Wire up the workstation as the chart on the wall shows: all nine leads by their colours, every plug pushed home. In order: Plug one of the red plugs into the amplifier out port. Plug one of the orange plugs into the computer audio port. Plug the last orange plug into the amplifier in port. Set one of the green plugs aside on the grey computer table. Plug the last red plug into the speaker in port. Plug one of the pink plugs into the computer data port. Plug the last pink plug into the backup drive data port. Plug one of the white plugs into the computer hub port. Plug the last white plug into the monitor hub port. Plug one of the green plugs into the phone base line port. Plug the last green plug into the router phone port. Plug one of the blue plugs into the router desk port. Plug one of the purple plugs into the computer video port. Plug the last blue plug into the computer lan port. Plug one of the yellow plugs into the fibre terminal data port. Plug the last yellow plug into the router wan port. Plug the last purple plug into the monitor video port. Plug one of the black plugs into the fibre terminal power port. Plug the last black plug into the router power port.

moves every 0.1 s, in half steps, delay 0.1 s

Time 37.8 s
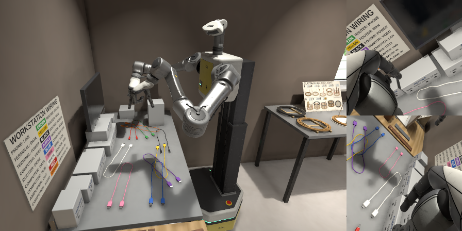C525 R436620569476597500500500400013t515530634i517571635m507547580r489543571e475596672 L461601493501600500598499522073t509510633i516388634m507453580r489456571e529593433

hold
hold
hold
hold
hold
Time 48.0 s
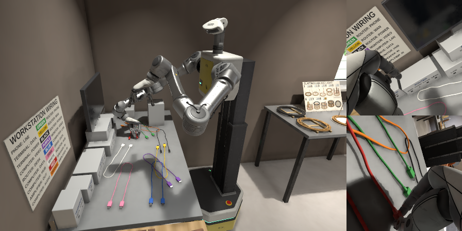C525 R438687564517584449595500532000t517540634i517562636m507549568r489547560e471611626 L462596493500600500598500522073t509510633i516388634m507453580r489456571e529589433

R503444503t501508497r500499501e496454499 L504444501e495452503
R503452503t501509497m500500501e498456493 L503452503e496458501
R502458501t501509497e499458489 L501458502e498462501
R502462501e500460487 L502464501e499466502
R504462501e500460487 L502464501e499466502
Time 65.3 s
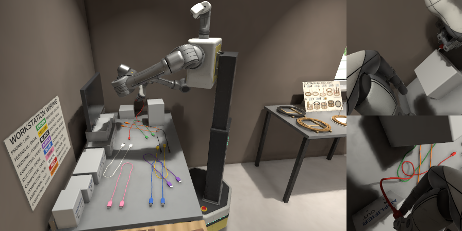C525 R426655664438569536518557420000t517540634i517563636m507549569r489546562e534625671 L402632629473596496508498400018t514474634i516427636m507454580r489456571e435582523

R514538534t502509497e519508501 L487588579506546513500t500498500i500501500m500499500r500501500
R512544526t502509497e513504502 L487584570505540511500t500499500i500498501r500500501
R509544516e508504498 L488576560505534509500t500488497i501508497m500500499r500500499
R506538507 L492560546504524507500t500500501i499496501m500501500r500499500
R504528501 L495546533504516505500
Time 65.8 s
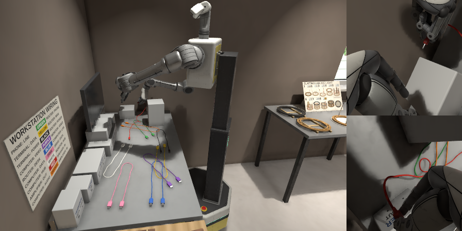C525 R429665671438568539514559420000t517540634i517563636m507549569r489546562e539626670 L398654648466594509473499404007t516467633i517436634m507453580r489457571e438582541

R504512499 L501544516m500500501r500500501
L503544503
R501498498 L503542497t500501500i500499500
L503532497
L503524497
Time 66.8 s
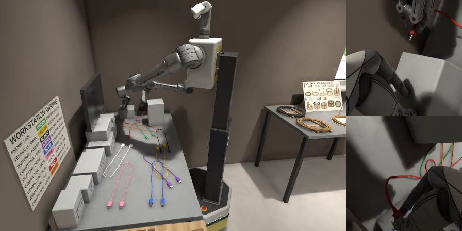C525 R429669671437568539514559420000t517540634i517563636m507549569r489546562e540627670 L397670653465593513466500406013t515470634i516430635m507453580r489456571e446588556

Li500498500
hold
hold
R499498498
hold
Li499498501
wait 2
R496524499
R489548499
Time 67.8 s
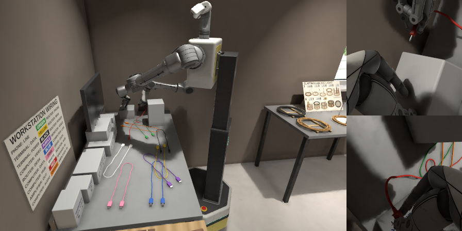C525 R429671671438568539514559420000t517540634i517563636m507549569r489546562e539627670 L397670653464593513466500406012t515470634i516430635m507453580r489456571e446588556

R489556497i502489497
R490552494499498498500t503511497i502488496r500500499
R492544494t502513496i502486495m500500499r500501499
R493534498t503515496i503485495 Li499497501
R495522497t503517494i503484494r500501499
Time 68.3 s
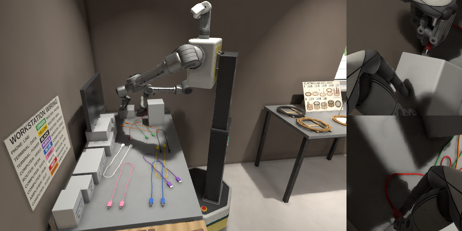C525 R426685671438568539515558420000t517540634i517562636m507549568r489547561e536627667 L397670653465593513466500406012t515470634i516430635m507453580r489456571e446588556

R497510497t503518494i503482494 Lt500500499
R497502497t502513496i501487496
Rt502508497i501490497
Rt502508498r500499500 Li500496500
Rt502509497m500500501r500499501 L503506495498500501500t500500501
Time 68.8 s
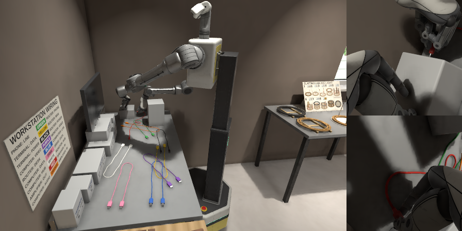C525 R425686671438568538515558420000t517540634i517563637m507549568r489547560e535627667 L397670653465593514466501406012t515470633i516430636m507453580r489456571e446588555

Ri501491497
Lt500499500i501500500
Lt500492498i501509498m500500498r500500498
R498498499502500499500 Lt501486496i502516496m500500496r500500497
R495498497 Lt501486496i502516496r500500497
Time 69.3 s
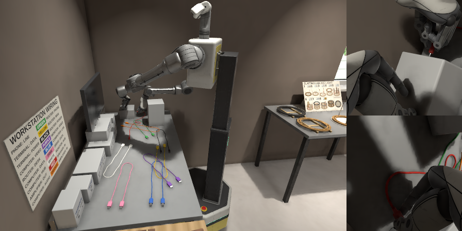C525 R425686671438568539515559420000t517540634i517563636m507549569r489546561e535627667 L397670654464593513466500406005t516464633i517433634m507453578r489456570e446588556

R493498496 Lt500492498i502511497m500500497r500500497
R493498496 Lt498512503i499490502m500500502r500500503
R493498496 Li498487503
R495498495e488500489 Lt498511503i498486503
Re491500490 Lt498509502i498487503m500500502
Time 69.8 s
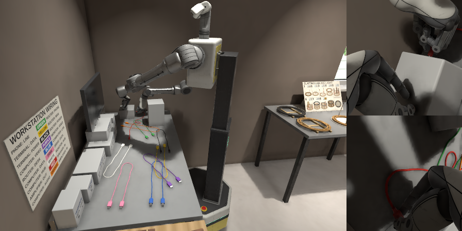C525 R423686670438568539515559421000t517540634i517563636m507549569r489546561e533626666 L397670653464593513466500406005t516465633i517435634m507453578r489456571e446588555

Rt503510497i502488496 Lt498508502i498487503
Rt502512497i502486496 Li499488502
Ri502487496m500500499r500500499 L501498498500500500500t499506501i499488502
Rt503512496 Lt499505501i499488502
R499498498r500501499 L504500499t500501500i499492501
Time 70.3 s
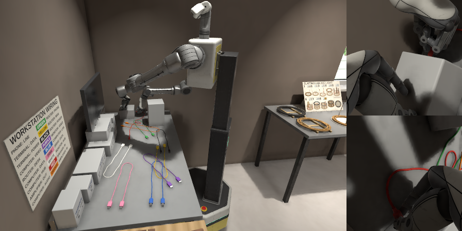C525 R423686670438568539515559421000t517540635i517563637m507549568r489546561e533627665 L396670653464593513466500406018t515473635i516425636m507453580r489456571e446588555

Lt500497499i499495500
Li499496500
Rt503513496i503485495 Li500497500
Rt503516495i503483494 L503502497t500499500i500498500
Rt503517494i503481493 L503506497i500499500
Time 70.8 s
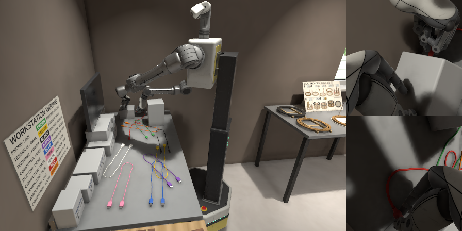C525 R423686670438568539515559421000t517540634i517563637m507549568r489547560e533627665 L397670653464592513466500406016t515471634i516425636m507453580r489456571e446588555

Li500500501
Rt503512496i502486495 L505508496t500499500
Rt502508498i501490497 Li500501500
Rt502508498r500499501 L503508495i500501500
Rt502509497m500500501 Lt500498500
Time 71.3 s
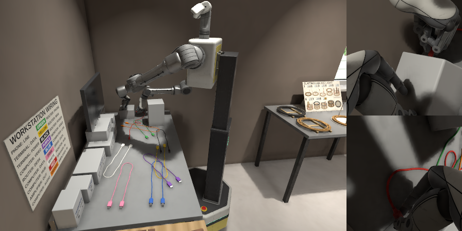C525 R423686670438568539515559421000t517540635i517563636m507549568r489547560e533627665 L397670653464592514466501406016t515471634i516426636m507453580r489456571e447588556

Rt503514495i502485495r500499501 Li500502500
Rt503519493i503481493 Lt501497500i501503500
R495500497t503517494i503482493
R491500496m500500499r500501499 Li501504500
R487498498t504520493i504479492 Li501504499
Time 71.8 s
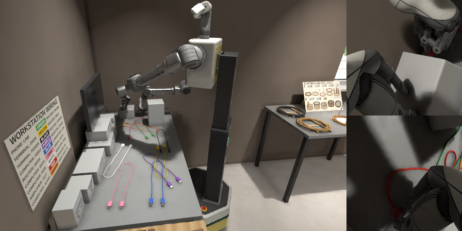C525 R422686670438568539515559421000t517540634i517563636m507549569r489546561e532627665 L397670653464592514466501406016t515471635i516426636m507453580r489456571e447588556

R482498497t504523491i505475490 Lt501496499i501505499
R482498495t504526489i505472488
R479498493t505529487i506469486
R480498495t505532485i507466483 Lt501496499i502506499
Rt504533484i507464481
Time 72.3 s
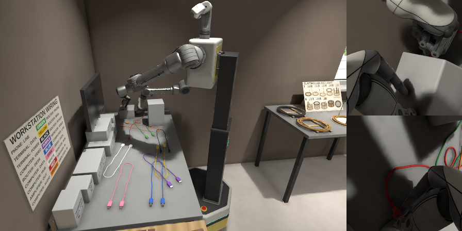C525 R420686670439568539515559421000t517541634i517562636m507549568r489547560e529625664 L397670654464592514466501406013t515469634i516428636m507453580r489456571e447588556

R491498496t504533484
R497498497t504533484 Li501506499
R501500498t504533484
R504500499t504533484 Lt500500501
R504500499t504533484 Lt500501501i502506499
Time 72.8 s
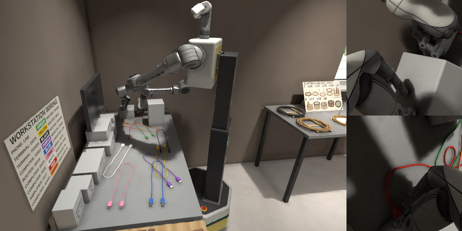C525 R420686670438568539515559421000t517541634i518562636m507549568r489547560e530626664 L397670654464592514466501406011t516467634i516428636m507453580r489456571e447588556

Rt504531486i506467484
R503500497t503523491i504475489m500500499r500500499 Lt500503500i502507498
Rt502518493i503479492
Rt502520493 Lt499504500
Rt501511496i502488496 Lt499504501i501506499
Rt500502500i500499500 Lt499504501
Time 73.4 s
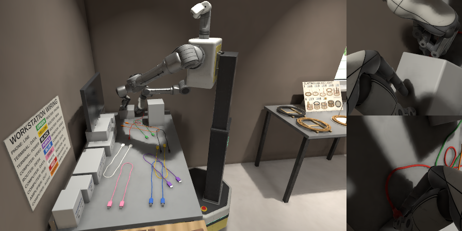C525 R420686670438568539515559421000t517540634i517562636m507549567r489547559e530626665 L397670654464592514466501406011t516468633i516429635m507453580r489456571e447588556

Rt500501500i500501500m500500501r500500501 Lt499505501
Rt500500499
Rt500500499i500501499 Lt499506501
Li501505499
Rt500497500i500505500
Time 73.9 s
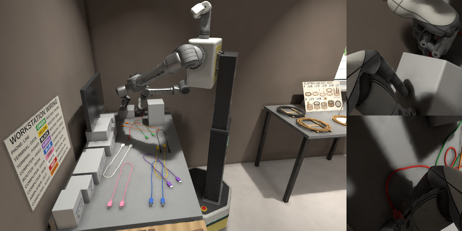C525 R421686670438568539515559421003t516537634i517564636m507549568r489547560e531626665 L397670654464592514466501406011t515469634i516429635m507453580r489456571e447588556

Rt499493500i500507500m500501503r500498504 Lt499506501
Rt498491500i499507500m500499507r500499506 Lt499507502i502504500
Rt499495500m500499504r500499506
Rm499499507r500499506
Rr500498505 Lt499507501i501503499
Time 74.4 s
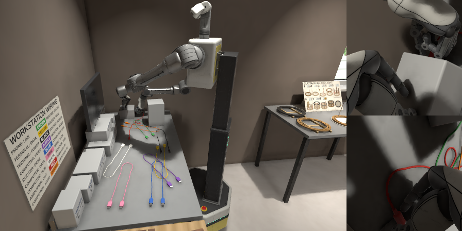C525 R421686670438568539515559421015t515529634i516572636m507548574r489545566e531626665 L397670654464592514466501406012t515470634i517429636m507453580r489456571e447588556

Rm500499505
Rm500500502
R502494499m500500502 L503502489
R504488499 L503488489i500502500
R508480498 L503468489i500501500
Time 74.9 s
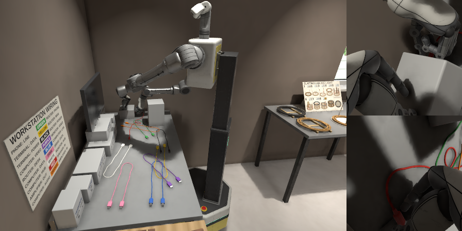C525 R421686670438568539515559421014t515529634i516573636m507547580r489543571e531626665 L397670654464592513466500406015t515473635i517431635m507453580r489456571e446588555

R510472499 L506444490499500498500t500498499i499498500
R513468501 L513444471498500494500t501495499i499497500
R515464500 L523466433497502488500t501495499
R511456495 L530496406493502483500e474494414
R509448489 L529524398492502479500e485500425
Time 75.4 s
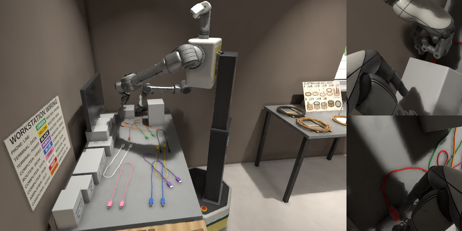C525 R423679670438568539515559421014t515529634i516573636m507547580r489543571e534626667 L399660647468594512466500406015t515472634i516429635m507453580r489456571e439584542

R509446487 L527546411492504479500
R510454483e497502497 L523560433493502481500
R510468478 L517562451494502485500
R511484474 L513554465495502489500
R509494479 L510534476498500492500
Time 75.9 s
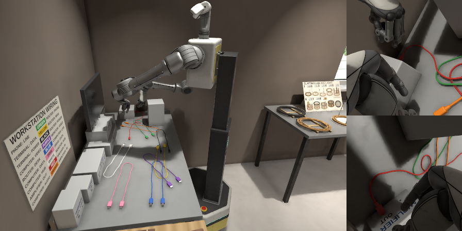C525 R426667666438568539515559421014t515529634i516573636m507547580r489543571e536627668 L406673626484598506464500407014t515471634i516429635m507453580r489456571e439588528

R505498488 L507514488
hold
L502498499
hold
hold
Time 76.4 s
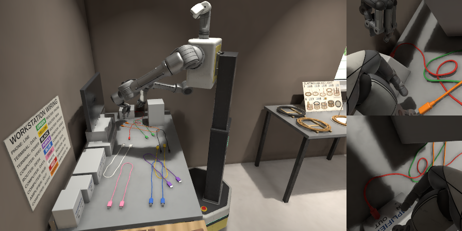C525 R427666663438568539515559421014t515529634i516573636m507547580r489543571e536627667 L407678623487599505464500407014t515471634i516429635m507453580r489456571e440591528

hold
L503496497
L503494497
L503496497
hold
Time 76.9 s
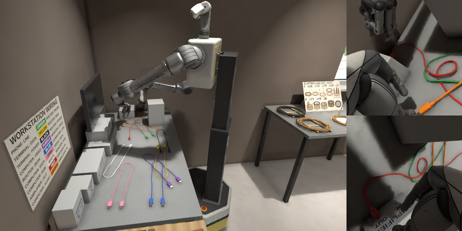C525 R427666663438568539515559421014t515529634i516573636m507547580r489543571e536627667 L407677622487599505464500407014t515471634i516429635m507453580r489456571e440590528

hold
L502524499498504501500
L502548501498506501500
L504552501
L504544499
L503532497
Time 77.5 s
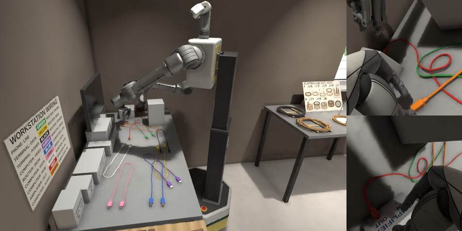C525 R427666663438568539515559421014t515529634i516573636m507547580r489543571e536627667 L407686623488599505461499408014t515471634i516429635m507453580r489456571e444594534

L504520499
L504508499
hold
hold
Lt500499500
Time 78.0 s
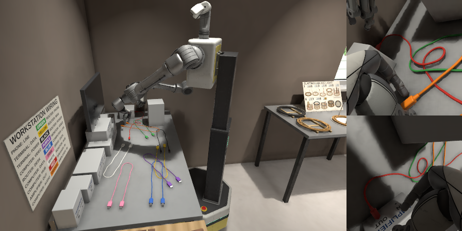C525 R427666663438568539515559421014t515529634i516573636m507547580r489543571e536627667 L407691623487599505461499408014t515471634i516429635m507453580r489456571e446597537

Lt501495500i500504500
hold
Lt501496500i500504500
Lt500496500i500504500
Lt501496500i501504500
Lt501496500i501504500
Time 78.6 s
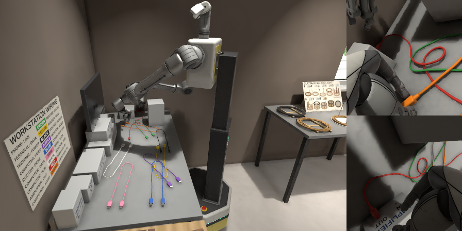C525 R427666663438568539515559421014t515529634i516573636m507547580r489543571e536627667 L407691623487599505461499408006t516465634i517434635m507453580r489456571e446597537

Lt501496500i501504500
Lt500501500i500501500
Lt500495498i500505498m500500499r500500499
Lt501489496i501511496m500500497r500500497
Lt501484495i502514495m500500496
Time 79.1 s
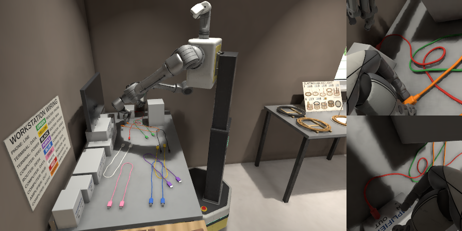C525 R427666663438568539515559421014t515529634i516573636m507547580r489543571e536627667 L407691623487599505461499408002t516463634i517437635m507453580r489456571e446597537

Lt501485495r500500497
Lt501486495m500500497r500500497
Lt501486495m500500497r500500497
Lt501486496m500500497r500500497
Lt501487496m500500497r500499497
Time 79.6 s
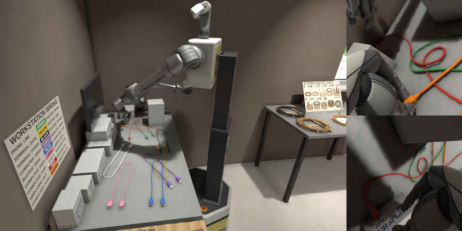C525 R427666663438568539515559421014t515529634i516573636m507547580r489543571e536627667 L407691623487599505461499408000t517461634i517438635m507452574r489456566e446597537

Lt501486496m500500497r500499497
L501494498t501486495m500500497r500499497
L501482498t501486495m500500497
L501470498500494500500t501486495m500499497r500499498e485484483
L502472499500476500500t501487495e484484471
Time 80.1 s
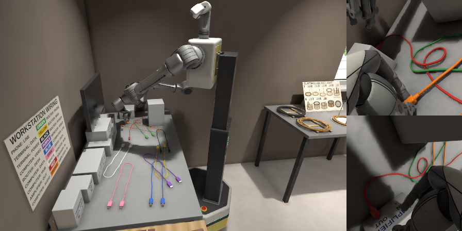C525 R427666663438568539515559421014t515529634i516573636m507547580r489543571e536627667 L407690623487599505461499408000t517460634i517438635m507452570r489455562e446597536

L500482500501456502500t501487495r499499499e492494465
L505490505501448502500t500487496i502514495e506514469
L509494510502446499500t500487496r500499500e525540478
L508496512502446501500t500487496
L504498513502446501500t500486495
